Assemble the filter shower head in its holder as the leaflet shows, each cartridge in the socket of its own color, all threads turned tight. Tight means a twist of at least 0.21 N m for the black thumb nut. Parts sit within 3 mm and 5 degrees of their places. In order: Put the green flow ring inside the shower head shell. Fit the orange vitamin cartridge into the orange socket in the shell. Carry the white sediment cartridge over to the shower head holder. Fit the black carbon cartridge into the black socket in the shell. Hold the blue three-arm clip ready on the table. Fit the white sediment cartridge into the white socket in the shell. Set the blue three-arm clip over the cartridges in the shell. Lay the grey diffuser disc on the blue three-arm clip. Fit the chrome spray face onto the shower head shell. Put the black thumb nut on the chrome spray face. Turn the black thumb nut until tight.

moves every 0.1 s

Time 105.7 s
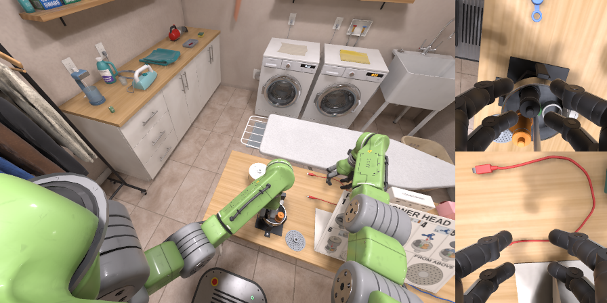C551 R625675348500600500593500463035t518474646i518525647m482525646r482475646e585603282 L539670318500600501513499599035t518526646i518475647m482479645r482522645e478625272

L479478505500480500500m500496502r500504502
L465496508499467500500
L458512509499460500500m500498501
L457521509500459500500
L458527509500461501500
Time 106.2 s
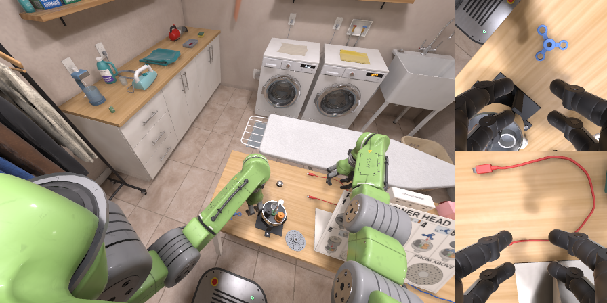C551 R625675348500600500593500463035t518474646i518525647m482525646r482475646e585603282 L521673322501600500453500588035t518526646i518475647m482475646r482526647e469623268

L462530508500464501500e484512489
Re500501501 L472533506500474500500e489515491
L483534503501484500500
L491527501501492501500
L497518500
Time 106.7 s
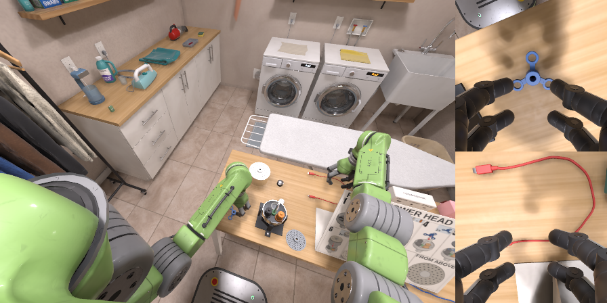C551 R625673348500600500593500463035t518474646i518525647m482525646r482475646e585602282 L510687325500600500425500566035t518526646i518475647m482475646r482526647e463628264

L499508499
hold
L499499499
hold
L499500500t500498500i500503500m500502500r500497500
L501505502500498499500i500504499m500503499r500496499
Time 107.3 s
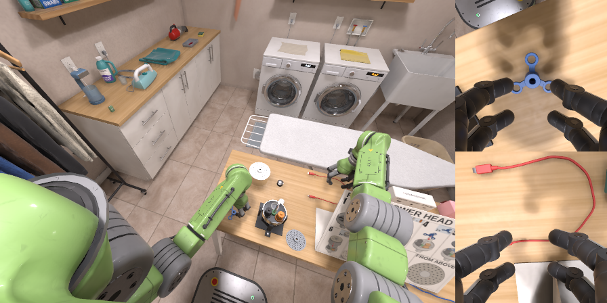C551 R625673348500600500593500463035t518474646i518525647m482525646r482475646e585602282 L510688325500600500425499566034t518525646i518475647m482475646r482525647e463629264

L502512505500496499500t500493498i500511497m500510497r500490497
L503521506500496500500t500499500i500502500m500501500r500499500
L502525505500496500500t500495498i500507498m500507498r500493498
L501521503t500502502i500495502m500497502r500503502
L500513501t500501501i500496501
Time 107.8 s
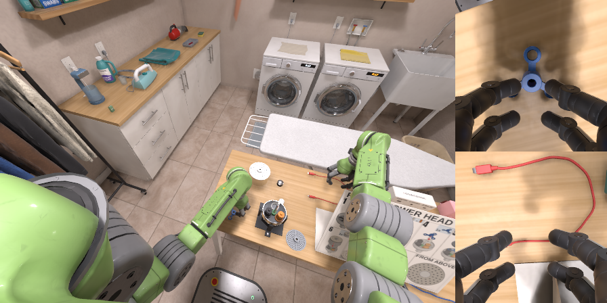C551 R625673348500600500593500463035t518474646i518525647m482525646r482475646e585602282 L512698328500600500421500562022t518520645i518483645m482482645r482518645e465631267

L499506499
hold
Lm500499500r500501500
hold
Lt500497500i500503500m500503500r500496500
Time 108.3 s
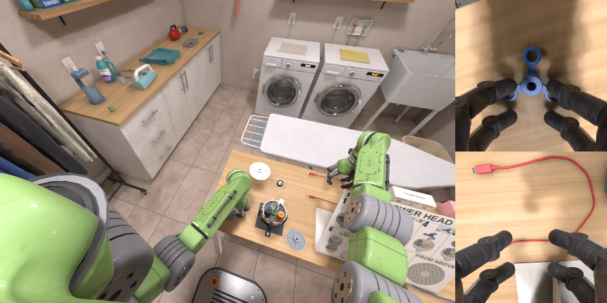C551 R625673348500600500593500463035t518474646i518525647m482525646r482475646e585602282 L512700328500600500421500562029t518522647i518478647m482478647r482522647e465632267

Lt500495500i500505500m500505500r500494500
Lt500495500
Lt500495500i500505500m500505500r500495500
Lt500498499i500503499m500503499r500496499
Lt500493497i500511496m500510496r500490496
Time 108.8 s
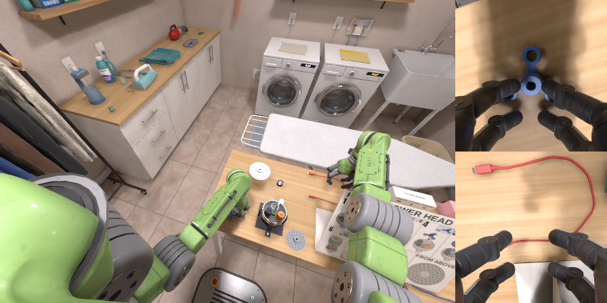C551 R625673348500600500593500463035t518474646i518525647m482525646r482475646e585602282 L512700328500600500421500562020t518517647i518482647m482484646r482515646e465632267

Lt500488495i500518493m500516493r500484493
Lt500487495i500519492m500517493r500483492
L499499499t500486495i500520492
L500494499
L501486499500501500500
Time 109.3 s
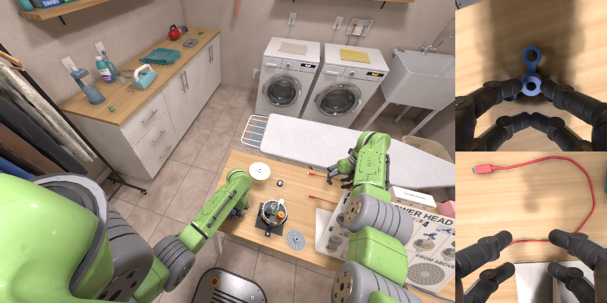C551 R625673348500600500593500463035t518474646i518525647m482525646r482475646e585602282 L512698328500600500421500562017t518516646i518483646m482494642r482505642e465632266

L506475498500504500500
L512465497500508500500
L518458496500512500500
L521455495500514500500t500487495i500519493m500508497r500492497
L523453494500516500500
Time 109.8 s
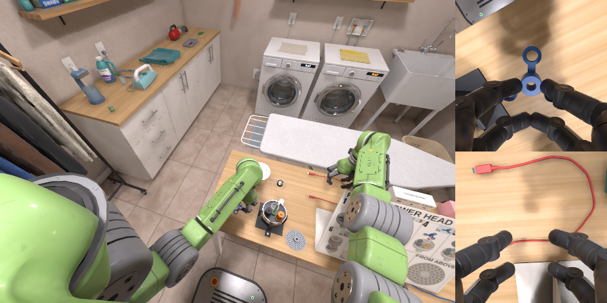C551 R625673348500600500593500463035t518474646i518525647m482525646r482475646e585602282 L520679326500600501434500575017t518516646i518483646m482494643r482506643e467626268

L523453494499516500500
L524453495499516500500t500488495i500517493m500507497
L525454495499516501500t500489496i500516494m500506498r500494497
L531460493500516500500t500490496i500515494m500505498r500495498
L537468491500517500500m500504498
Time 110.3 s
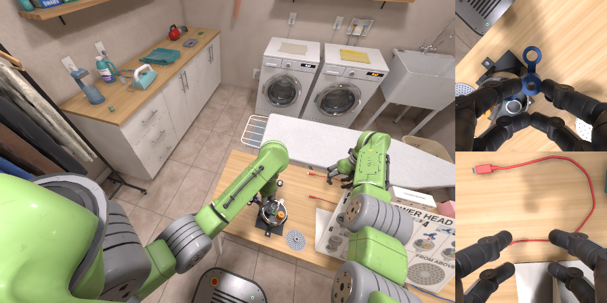C551 R625673348500600500593500463035t518474646i518525647m482525646r482475646e585602282 L535656323500600501459499591017t518516646i518483646m482494643r482506643e476615274

L542480490500517500500i500514494r500496498
L545490490500515500500t500491496i500513495m500503498
L540496491499512500500
L530499493500509499500i500514495
L516503495500505499500t500489496i500516494m500506498r500494497
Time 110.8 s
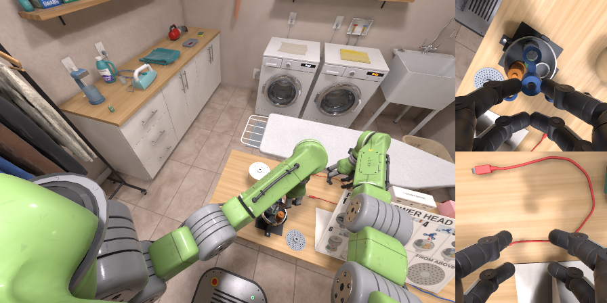C551 R625673348500600500593500463035t518474646i518525647m482525646r482475646e585602282 L554652319499600500480500598017t518516646i518483646m482493643r482506643e491609279

L504506498500502499500t500487495i500518492m500508496r500492496
L499504499i500519492m500509496r500491496
hold
Lr500492496
Li500518493m500508497
